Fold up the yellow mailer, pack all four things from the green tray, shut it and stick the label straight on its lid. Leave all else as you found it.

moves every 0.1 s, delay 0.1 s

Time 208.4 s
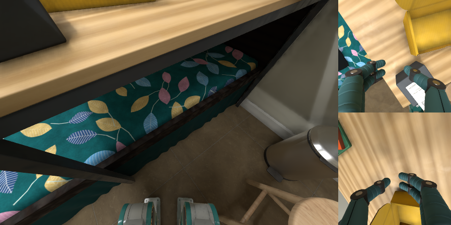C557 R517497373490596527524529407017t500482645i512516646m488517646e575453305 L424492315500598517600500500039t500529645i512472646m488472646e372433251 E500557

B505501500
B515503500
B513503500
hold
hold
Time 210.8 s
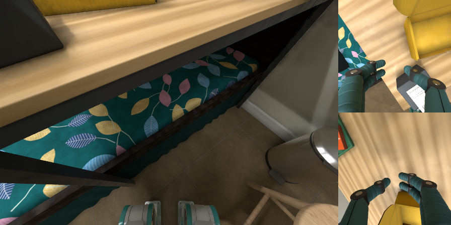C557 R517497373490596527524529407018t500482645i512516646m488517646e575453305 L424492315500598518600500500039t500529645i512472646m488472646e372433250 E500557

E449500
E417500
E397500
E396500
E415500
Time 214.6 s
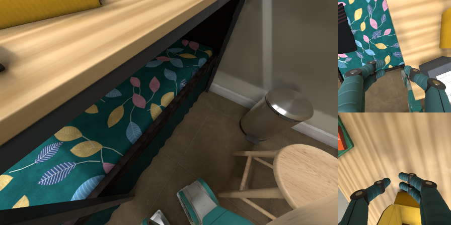C557 R476497374481596523553529421018t500482645i512516646m488517646e557453340 L390492255490598515582500557039t500529645i512472646m488472646e384433173 E466557

R528501508500505500500 B500502524
R528500507499505500500 B499502524
R528499505500505500500 B499501524
R529500504500505500500 B500501524
R529501505500505500500 B500501524
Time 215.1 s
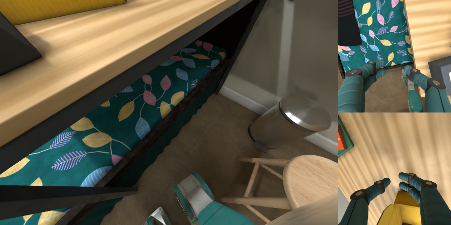C557 R492497377484596524545529416018t500482645i512516646m488517646e571452339 L390492255490598515582500557039t500529645i512472646m488472646e384433173 E466557

R528501505500504499500 B499501523
R527500504500504499500 B499501523
R528499503499505500500 B500501523
R527500502499505500500 B500501523
R526500503500504500500 B500501522
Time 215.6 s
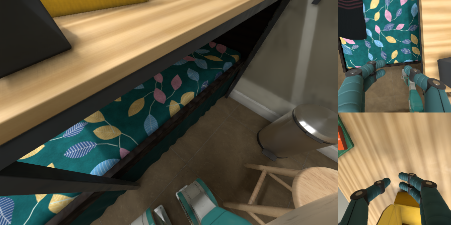C557 R507497380486596525538529412018t500482645i512516646m488517646e583450335 L390492255490598515582500557039t500529645i512472646m488472646e384433173 E466557

R525500502500504500500 B500501521
R525500500500504500500 B499501520
R524500500500504500500 B499501520
R522499500500504500500 B500501519
R521500500500503500500 B500501518
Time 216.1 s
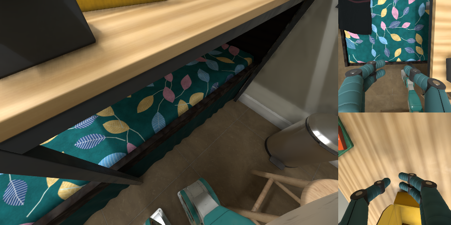C557 R521497380488596527530529409018t500482645i512516646m488517646e594447330 L390492255490598515582500557039t500529645i512472646m488472646e384433173 E466557

R520501500500503500500 B500501517
R519500500500503500500 B500501516
R518500499500503500500 B500501515
R517500499500503500500 B499500513
R515500499499503500500 B499500512
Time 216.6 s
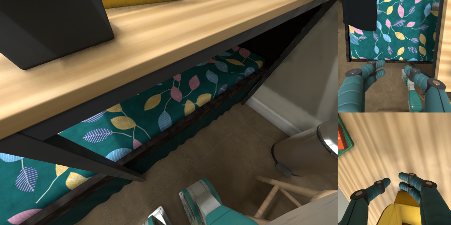C557 R532497380490596528525529408018t500482645i512516646m488517646e602444325 L390492255490598515582500557039t500529645i512472646m488472646e384433173 E466557

R514500499 B500501511
R512500499500502500500 B500501510
R509500499 B500500509
R508500499500501500500 B500500508
R508500500500501500500 B500500506
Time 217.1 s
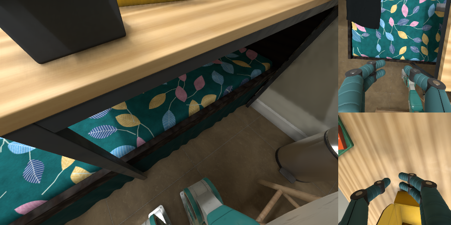C557 R540497380491596527521529407018t500482645i512516646m488517646e606441321 L390492255490598515582500557039t500529645i512472646m488472646e384433173 E466557

R506500500500501500500 B500500504
R503500500 B500500503
R502500500
hold
hold
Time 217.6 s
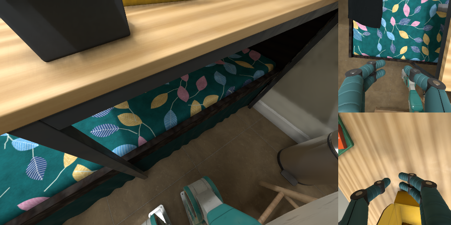C557 R542497380491596528520529406018t500482645i512516646m488517646e607440319 L390492255490598515582500557039t500529645i512472646m488472646e384433173 E466557

hold
E501495
E507474
E515443
E522413
E526397
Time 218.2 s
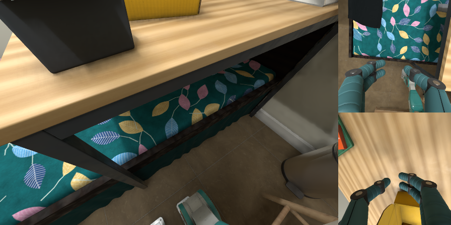C552 R546499378492596528517529406018t500482645i512516646m488517646e610442315 L391494257491598515584500555039t500529645i512472646m488472646e383435175 E467552

E525401
E519425
hold
hold
hold
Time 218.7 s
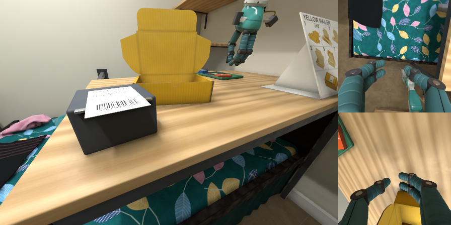C525 R562508370495596529507529404018t500482645i512516646m488517646e619451301 L395504268492598516589500545039t500529645i512472646m488472646e377444187 E474525

hold
hold
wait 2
R504501508500507503500
R507502516501514507500
R508503518501517508500
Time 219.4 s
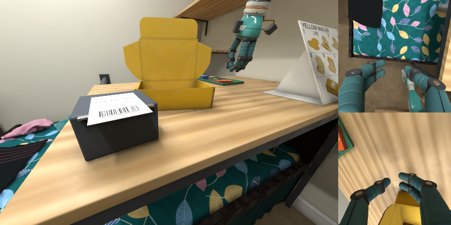C524 R564509371494596529501529404018t500482645i512516646m488517646e619452301 L395504268492598516590500544039t500529645i512472646m488472646e377445187 E474524

R508503518501517508500
R508502518501516508500
R508502518501516508500
R508503518501517508500
R508503519502517508500
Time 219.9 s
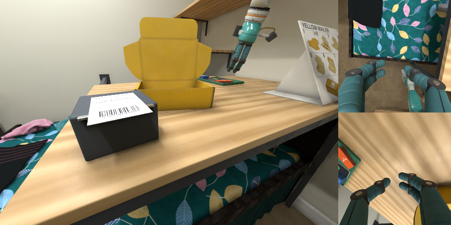C524 R568510381489594533467528410018t500482645i512516646m488517646e618454302 L395504268492598516590500544039t500529645i512472646m488472646e377445187 E474524

R508502518502516508500
R508502518501516508500
R508502518501516508500
R508502518501517507500
R508502518501517507500
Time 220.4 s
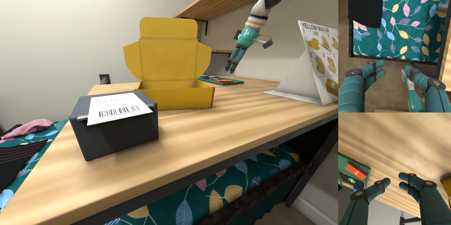C524 R573512392486591539437522426018t500482645i512516646m488517646e617456304 L395504268492598516590500544039t500529645i512472646m488472646e377445187 E474524

R507503518502516508500
R508503518502516508500
R508502518501516508500
R507502518501517508500
R507502519502517507500
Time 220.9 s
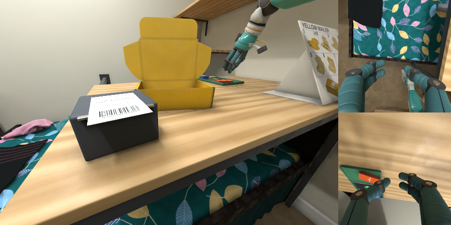C524 R577513402486588545414511450018t500482645i512516646m488517646e615460307 L395504268492598516590500544039t500529645i512472646m488472646e377445187 E474524

R508502518501516507500
R508502518501516508500
R507502518502517508500
R508503518502517508500
R508503518501516508500
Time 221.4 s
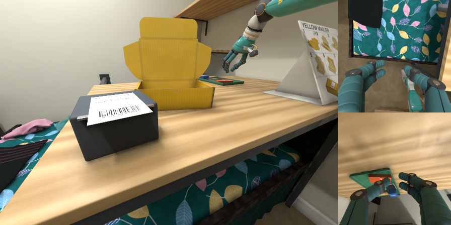C524 R581514412488585551402498480018t500482645i512516646m488517646e611464311 L395504268492598516590500544039t500529645i512472646m488472646e377445187 E474524

R508502519501516507500
R507502519501517507500
R506502517501515507500
R504501510501509504500
hold
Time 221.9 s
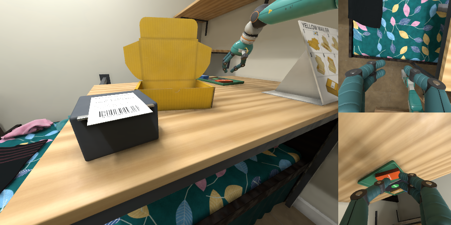C524 R585515422492583555402483511018t500482645i512516646m488517646e604468317 L395504268492598516590500544039t500529645i512472646m488472646e377445187 E474524

R501500500
hold
hold
hold
R503511509504499501500t500502500i500499500m500499500
R506522518508498501500t500508497i500494498m500494498
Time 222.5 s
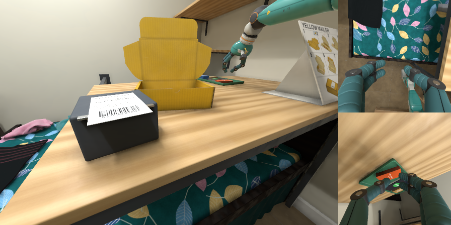C524 R586515423492583556403482513018t500482645i512516646m488517646e603468317 L395504268492598516590500544039t500529645i512472646m488472646e377445187 E474524

R506527521508497501500t500503499i500498499m500498499
R505525519508498501500t500508497i500493498m500493498
R503522512507499501500t500499501i500500501m500500501
R502518505t500504499i500496499m500496499
R501515501502500500500t500495503i500504502m500503502
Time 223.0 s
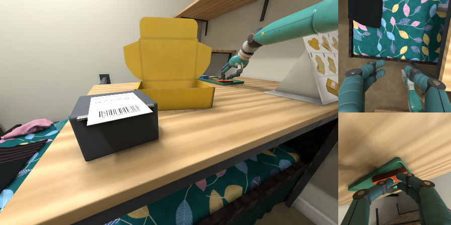C524 R588528433488574566403478507005t500489643i512511645m488512645e598478320 L395504268492598516590500544039t500529645i512472646m488472646e377445187 E474524

R500513500t500495502m500503501
R500512500i500504501
R500513500500500500500m500503501
R500513500m500503502
hold
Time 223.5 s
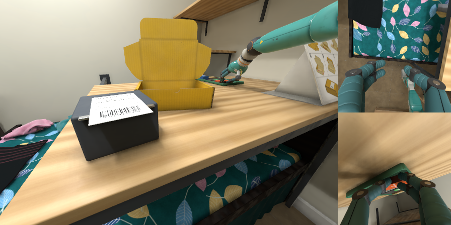C524 R589532434488571569403477506013t500484645i512515646m488513645e598481320 L395504268492598516590500544039t500529645i512472646m488472646e377445188 E474524

Rm500504503
hold
R499512499m500505504
R498510497
R495509493m500506504
R491509487496499499500m500506504e511491495
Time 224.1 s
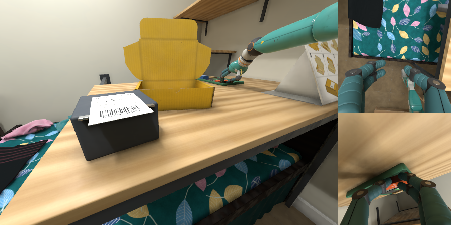C524 R589532433488571570403477506012t500484645i512515646m488513646e599481319 L395504268492598516590500544039t500529645i512472646m488472646e377445188 E474524

R487510481t500498501m500507504
R485511477495499499500m500507503
R484511475m500507503
R483510474496499500500m500500499
R483510473496499500500m500497498
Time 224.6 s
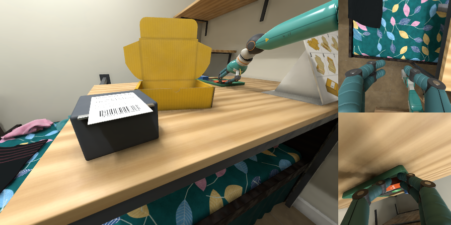C524 R582532423488573567403478506014t500485645i512513646m488519649e607474314 L395504268492598516590500544039t500529645i512472646m488472646e377445188 E474524

R483510473496499499500t500497501i500503502m500496498
R483510473496498499500
R483510473m500499499
R483509473497499499500i500504502
R483509472496499499500i500505502
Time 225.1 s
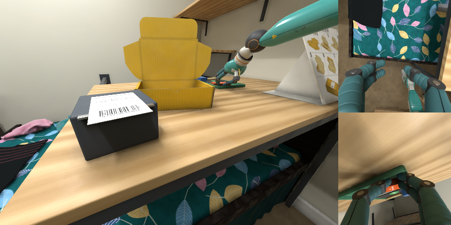C524 R573532410487575565402479505013t500484646i512513646m488515647e614468309 L395504268492598516590500544039t500529645i512472646m488472646e377445188 E474524

R484509473496499499500t500497501
R484509473496498499500i500505502
R483510473
R483510472497499499500i500506502
R484510474496499499500
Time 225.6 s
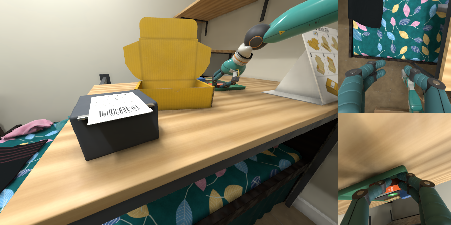C524 R564532397486577562402479504013t500484645i512514646m488515646e617464306 L395504268492598516590500544039t500529645i512472646m488472646e377445188 E474524

R491510483t500496500
R497510492
R499510496t500496501
hold
R500510495t500498501i500502501m500499500
R502509489498499498500t500503499i500498499m500496499
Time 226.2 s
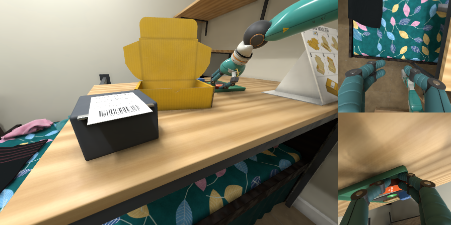C524 R561532392486578561402479503015t500483645i512514647m488515646e618463305 L395504268492598516590500544039t500529645i512472646m488472646e377445188 E474524

R505509481497499498500t500507498i500494498m500494498
R509509473496498498500
R512508467495497498500t500504499i500495499
R514508464494497498500t500501500i500497499m500501500
R514508464494497498500t500498501i500498500m500502501
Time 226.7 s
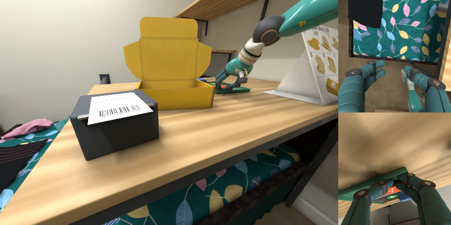C524 R564533382485580558402481501005t500490643i512513646m488510645e622457299 L395504268492598516590500544039t500529645i512472646m488472646e377445188 E474524

R514508464494497498500t500497501i500499500m500503501
R514507464495497498500t500496501i500500501
R514507464495497497500m500502501
R514507464494497497500
R514507464494497498500t500497501i500501501e504483481
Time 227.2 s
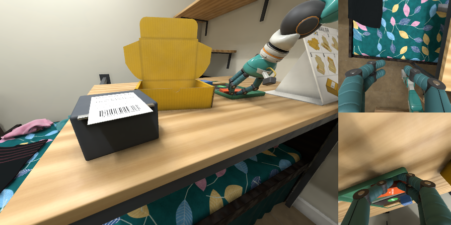C524 R570533363483584551402483496008t500488644i512513645m488512646e625445289 L395504268492598516590500544039t500529645i512472646m488472646e377445187 E474524

R514507463495497498500m500501500
R514507464495497498500
R514507464494497497500m500501500
R513506464495498497500
R513506466495498498500t500499501m500499500
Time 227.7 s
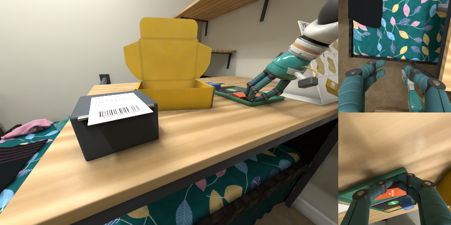C524 R576533345483588543402485491009t500487644i512513645m488514646e626434278 L395504268492598516590500544039t500529645i512472646m488472646e377445187 E474524

R511506471i500500501
R509506476t500500501
R506506485t500499500i500500501
hold
Rt500498501i500501501m500501500
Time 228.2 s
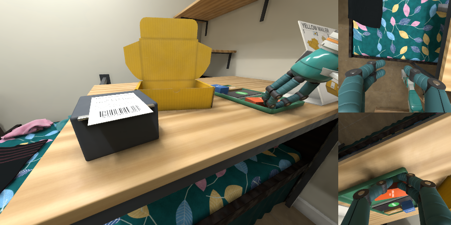C524 R581533333483590540402486489008t500488644i512513645m488513646e624427270 L395504268492598516590500544039t500529645i512472646m488472646e377445188 E474524

hold
R503503497499500499500t500497501
R503489498499498499500t500491502i500507502m500507501
R503475501499495498500t500481502i500518502m500517501
R502474504499490496500t500476501i500523501m500523501
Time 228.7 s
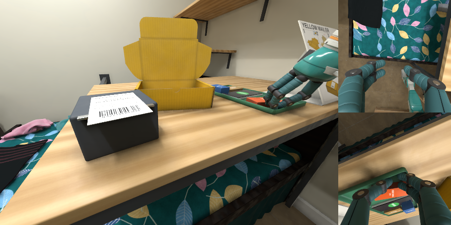C524 R581532332483591539402486488013t500485645i512514646m488515646e623425268 L395504268492598516590500544039t500529645i512472646m488472646e377445187 E474524

R501484505498485495500t500481500i500519500m500519500
R502492507498483495500t500489499
R502495507498482495500m500505499
R502496506497482495500i500502500
R501497505497482495500
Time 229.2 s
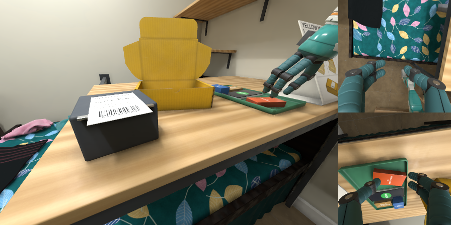C524 R582523335481593531407494463060t500461646i512538647m488538647e623423265 L395504268492598516590500544039t500529645i512472646m488472646e377445187 E474524

R501497506498482495500e507512506
R502498506498482495500e506511507
R503498506498483495500e504509509
R502498506498483495500e503508510
R501498506498483494500e502509511
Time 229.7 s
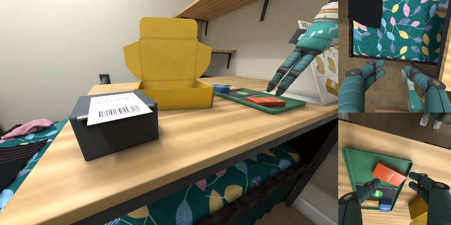C524 R583521337481596520425499434061t500460645i512538647m488539646e626429269 L395504268492598516590500544039t500529645i512472646m488472646e377445187 E474524

R501498506498483494500
R501498506498482495500
R502498506498483495500
R501498506498483495500
R501498506498483495500
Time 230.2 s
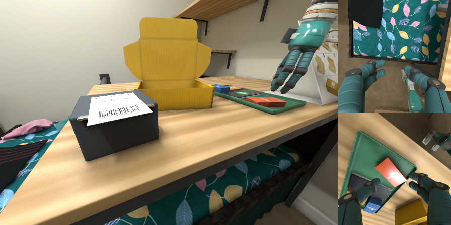C524 R584520340486598511451503413061t500460645i512538647m488539646e627434275 L395504268492598516590500544039t500529645i512472646m488472646e377445187 E474524

R502498506498483495500
R502498506498483495500
R501498506498483495500
R501498506498482495500
R501498506498482494500
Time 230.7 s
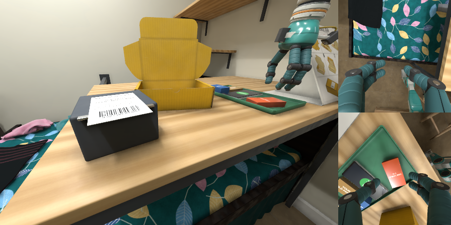C524 R585519343493600504483502402061t500460645i512538647m488539646e626438281 L395504268492598516590500544039t500529645i512472646m488472646e377445187 E474524

R501498505498484495500
R500499503499491497500
R500500501500497499500
hold
hold
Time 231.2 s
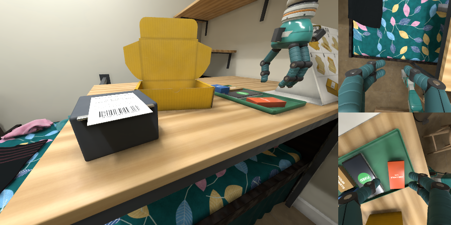C524 R585518346500600500506500400061t500460645i512538647m488539646e625441285 L395504268492598516590500544039t500529645i512472646m488472646e377445187 E474524

hold
hold
R494513495
R489525492
R492528494
R497525498
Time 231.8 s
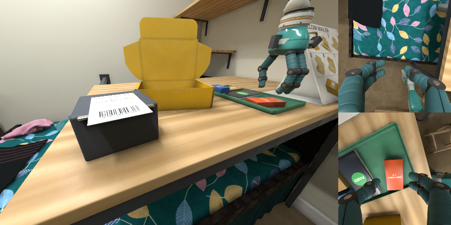C524 R583523344500600500506500400062t500460645i512538647m488539646e625443287 L395504268492598516590500544039t500529645i512472646m488472646e377445187 E474524

R499522500
R500517500
R500509500
hold
hold
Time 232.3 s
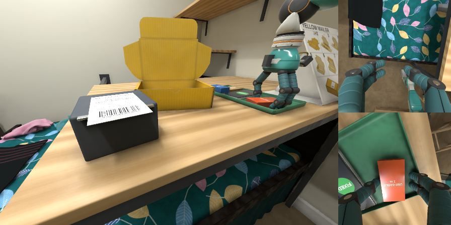C524 R582534343500600500505500400062t500460645i512538647m488539646e625446290 L395504268492598516590500544039t500529645i512472646m488472646e377445187 E474524

Rt500504500i500496500m500496500
Rt500505500i500495500m500495500
Rt500505500m500495500
Rt500505500i500495500m500495500
Rt500505500i500495500m500495500
Rt500505500i500495500m500495500
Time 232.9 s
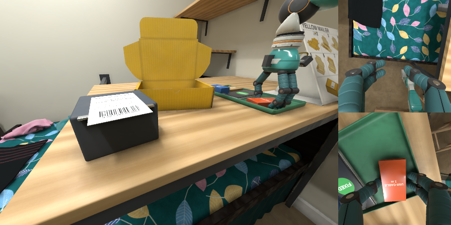C524 R582534343500600500505500400052t500465645i512535647m488534647e625446290 L395504268492598516590500544039t500529645i512472646m488472646e377445187 E474524

Rt500501500i500495500m500499500
Rt500499500i500495500
R500501500t500505499i500497499m500496499
Rt500513497i500493498m500491498
Rt500519495i500489497m500487497
Rt500519495i500487497m500486497
hold
Ri500486497m500485497
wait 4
R500499500
R500494500
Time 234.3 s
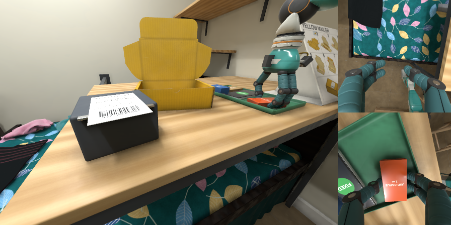C524 R582534343500600500505500400045t500469645i512531646m488531646e625446290 L395504268492598516590500544039t500529645i512472646m488472646e377445187 E474524

R500486500
R500474500
R499466500
R500476501
hold
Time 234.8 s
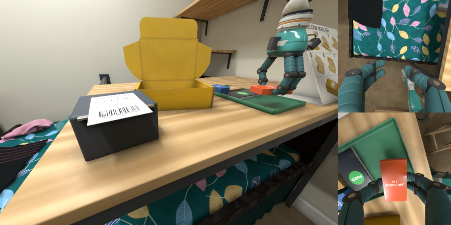C524 R582522343500600501505501400045t500469645i512531646m488531646e625442286 L395504268492598516590500544039t500529645i512472646m488472646e377445187 E474524

hold
R500500500
R497498500500501500500
R484489502500508500500
R470481504500515500500
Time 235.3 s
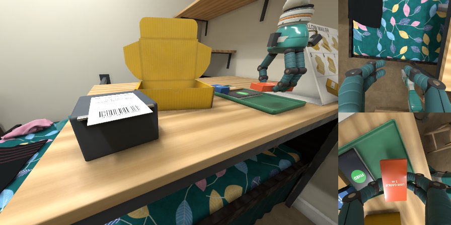C524 R581520343500600500503500400045t500469645i512531646m488531646e625442286 L395504268492598516590500544039t500529645i512472646m488472646e377445187 E474524

R464479504500518499500
R463482504500519499500
R463487504500519500500
R463492505500519501500e483518528
R463495505500519500500
